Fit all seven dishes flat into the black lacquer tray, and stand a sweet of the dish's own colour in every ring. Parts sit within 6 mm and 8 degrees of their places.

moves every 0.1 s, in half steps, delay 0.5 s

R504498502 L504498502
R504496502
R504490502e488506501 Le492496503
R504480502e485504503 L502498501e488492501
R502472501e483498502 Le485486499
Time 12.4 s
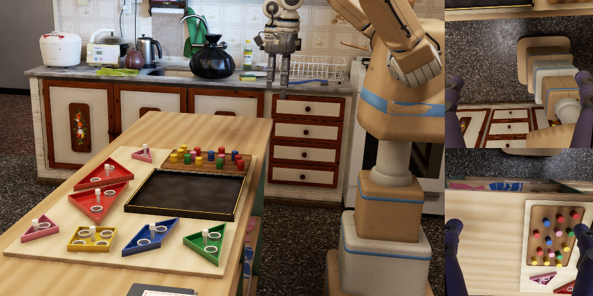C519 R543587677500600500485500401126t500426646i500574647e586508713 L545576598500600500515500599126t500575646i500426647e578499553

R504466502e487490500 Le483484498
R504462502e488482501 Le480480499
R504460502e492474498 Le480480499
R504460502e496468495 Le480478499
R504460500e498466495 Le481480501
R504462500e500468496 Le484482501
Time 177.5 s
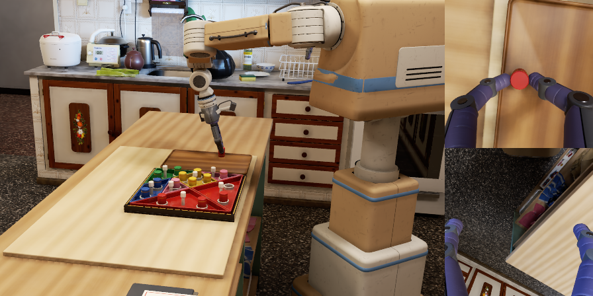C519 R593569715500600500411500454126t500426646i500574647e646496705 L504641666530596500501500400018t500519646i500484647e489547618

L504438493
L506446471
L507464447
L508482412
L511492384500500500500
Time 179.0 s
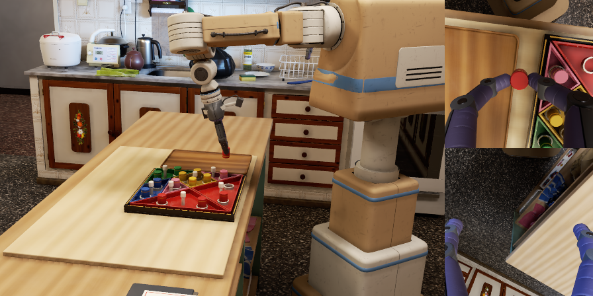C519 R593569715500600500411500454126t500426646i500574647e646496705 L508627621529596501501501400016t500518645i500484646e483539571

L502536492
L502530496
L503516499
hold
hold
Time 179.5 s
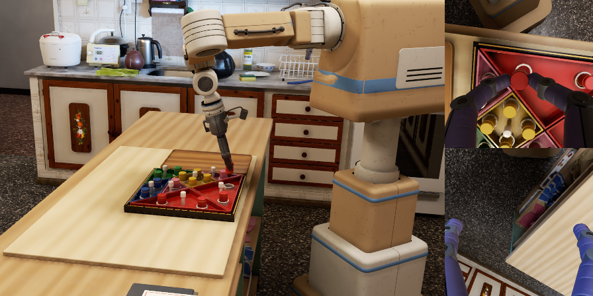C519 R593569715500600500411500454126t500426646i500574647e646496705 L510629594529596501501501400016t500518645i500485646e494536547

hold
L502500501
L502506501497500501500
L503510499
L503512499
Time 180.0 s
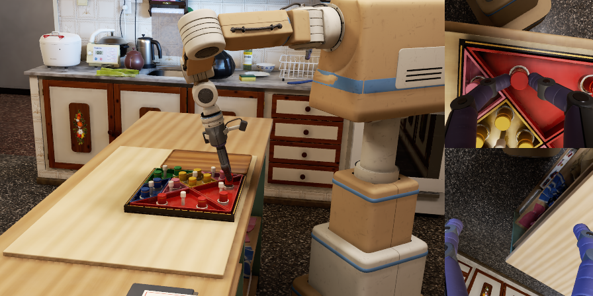C519 R593569715500600500411500454126t500426646i500574647e646496705 L510636593529596501501500400016t500518645i500485646e492537550

L503510499
L501506498
hold
hold
hold
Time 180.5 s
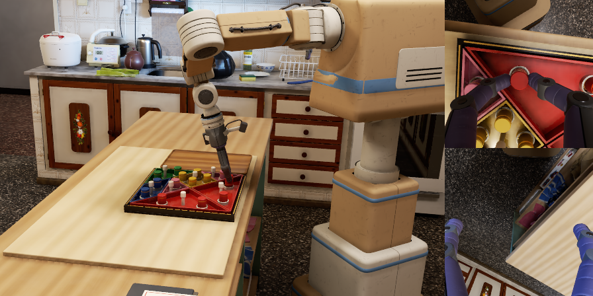C519 R593569715500600500411500454126t500426646i500574647e646496705 L510638594529596499501499400016t500518645i500485646e491537551

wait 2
Le493494510
hold
Re496498498 L504498500e494488512
Le495492509
hold
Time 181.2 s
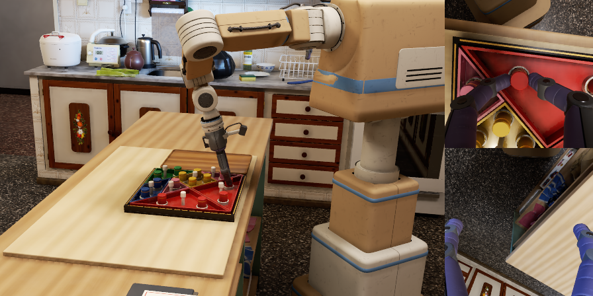C519 R593569715500600500411500454126t500426646i500574647e646496705 L509639593529596500501499400016t500518645i500485646e491538552

Re497500496 Le495492509
hold
Re496500495 Le494490511
hold
Re493500496 Le495492509
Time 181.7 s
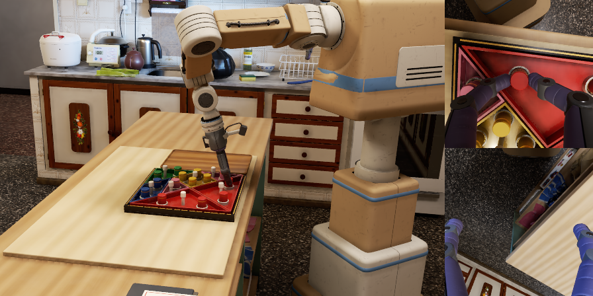C519 R593569715500600500411500454126t500426646i500574647e646495705 L510639593529596499501499400016t500517645i500485646e490536554

Re495508502
Re496508503 Le494490511
hold
Le494486512
Le493486517
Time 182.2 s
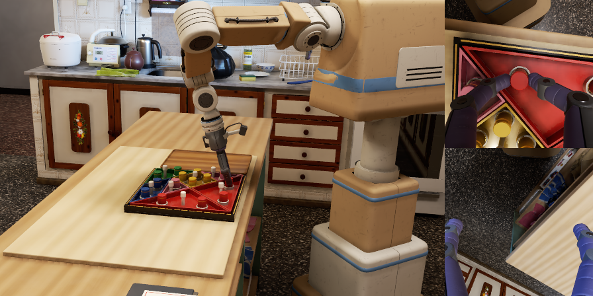C519 R593569715500600500411500454126t500426646i500574647e646495704 L510639594529596499501499400016t500517645i500485646e489533556

Lt500495498i500508497
Lt500499500i500502500
Lt500502500i500499500
Lt500503500i500496500
L504496497t500506500i500492500
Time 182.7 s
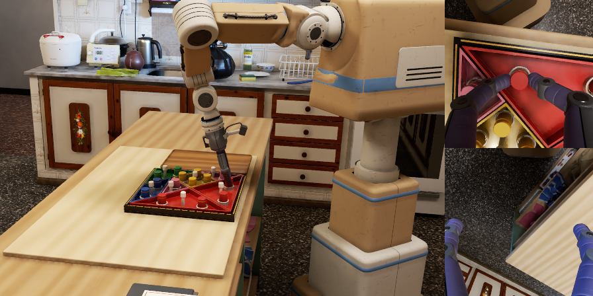C519 R593569715500600500411500454126t500426646i500574647e646496705 L509639594529596500501499400016t500518645i500485646e488531558

L503490499t500519500i500479499
L503480499i500481500e499478506
L503468499
L504452497t500504500
L503428499
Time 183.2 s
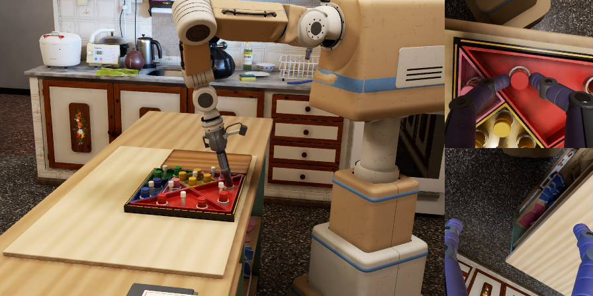C519 R593569715500600500411500454126t500426646i500574647e646496705 L509639594529596499501499400022t500520646i500482647e488529559

L502412501
L499408511501502503500
L496420529500502509500
L491446565501504519500e498480526
L483470593501506528500e477504562
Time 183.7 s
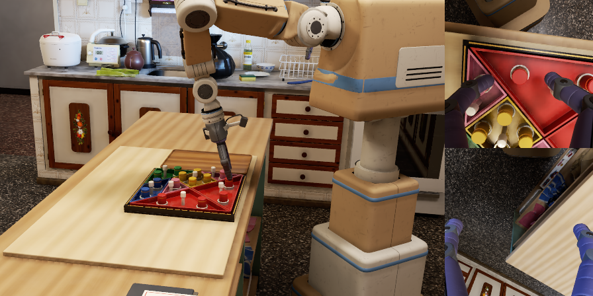C519 R593569715500600500411500454126t500426646i500574647e646496705 L509632594529596499501499400059t500538646i500462647e488522561

L480486604501506532500e471502600
L484494600502506530500e481488619
L492496577504504522500
L499496545503504511500
L501496516
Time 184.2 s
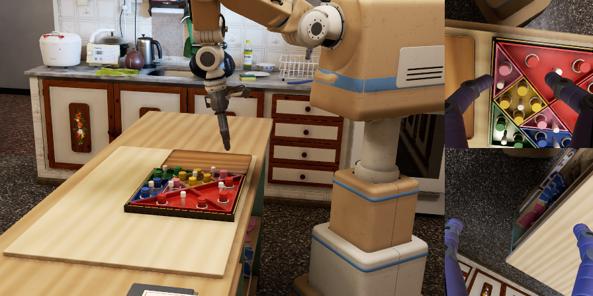C519 R593569715500600500411500454126t500426646i500574647e646496705 L507614603519598499499500400060t500539646i500462647e493505563

hold
L501498498502500501500
hold
hold
L504496500
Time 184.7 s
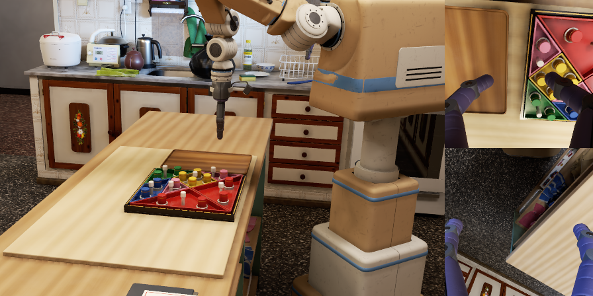C519 R593569715500600500411500454126t500426646i500574647e646496705 L503613622501600499495499400060t500539646i500462647e489503586

hold
hold
hold
hold
hold
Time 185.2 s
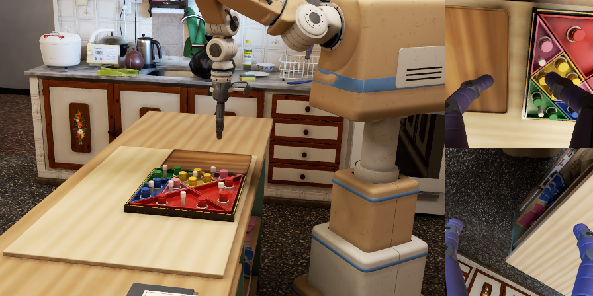C519 R593569715500600500411500454126t500426646i500574647e646496705 L503613622500600500495500400060t500539646i500462647e489503587

hold
hold
hold
hold
hold
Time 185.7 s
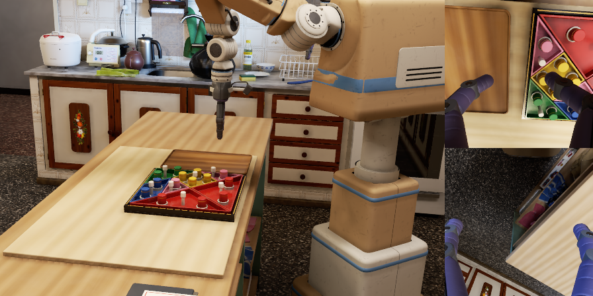C519 R593569715500600500411500454126t500426646i500574647e646496705 L503613622500600500495500400060t500539646i500462647e489503587

hold
hold
hold
hold
hold
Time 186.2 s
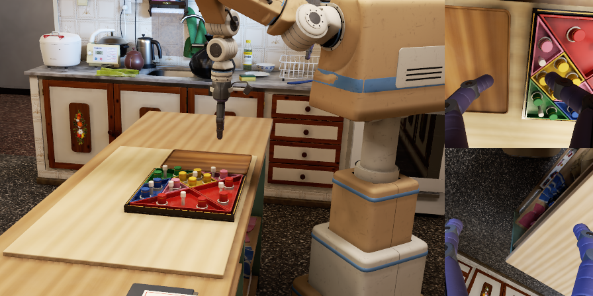C519 R593569715500600500411500454126t500426646i500574647e646496705 L503613622500600500495500400060t500539646i500462647e489503587

done
